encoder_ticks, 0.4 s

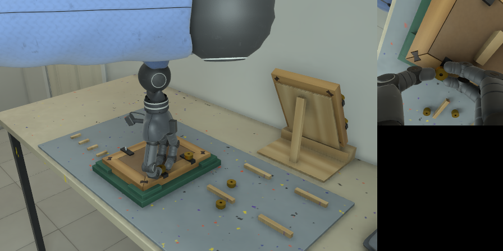R joints 93 45 -108 113 -75 -5 130, 676 -242 61, 1 -1 -100, 89 46 0, 14, tips 0 -20 159, 15 16 160, -15 17 160. Torso joints 722. Base. Camera 154 -921 614, 61 66 -44, 73 -68 -1
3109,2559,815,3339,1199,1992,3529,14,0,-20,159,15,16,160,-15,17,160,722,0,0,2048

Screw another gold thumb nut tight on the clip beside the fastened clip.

3103,2563,832,3339,1187,1995,3808,0,0,-16,156,15,14,159,-15,13,159,717,0,0,2048
